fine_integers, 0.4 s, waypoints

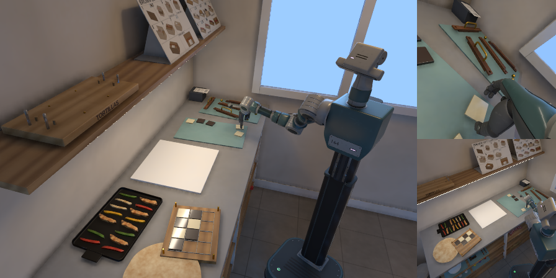R -174 -715 39, 1 1 -100, -78 -63 -1, 62, tips 15 8 124, 23 86 125, 6 86 125, -10 40 66, -22 39 59. Base. Camera 1262 296 1009, -63 -57 -53, -69 73 3
-17363,-71508,3885,-28310,13447,-37,6236,1472,836,12417,2320,8570,12540,647,8573,12538,-1005,4001,6616,-2156,3889,5926,0,0,0

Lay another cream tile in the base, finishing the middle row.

-16709,-71895,2285,-28314,13444,-38,6291,1457,846,12418,2307,8566,12535,644,8642,12542,-1035,4041,6594,-2132,3879,5921,-6,-24,-1
